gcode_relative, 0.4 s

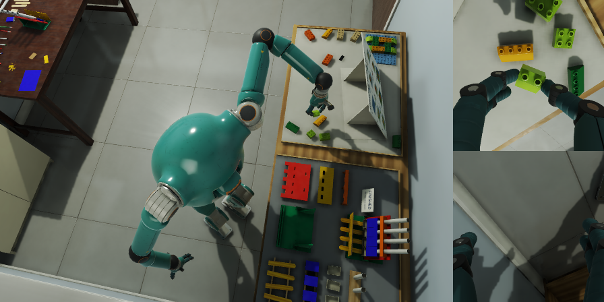R 73 -419 340, 0 -1 -100, 1 100 -1, 126, tips 0 -75 146, 12 74 147, -12 74 147. L 204 550 884, 1 -1 -100, -25 -97 1, 30, tips 0 23 146, 12 -18 150, -12 -30 146. Base. Camera 530 -253 2304, -34 25 -91, 75 65 -10

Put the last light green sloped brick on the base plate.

T2 G91 G1 X-0.1 Y0.1 Z0.4 A0.0 B0.0 C0.0 S15.1
M100 (base) -23.4 24.8 -1.3
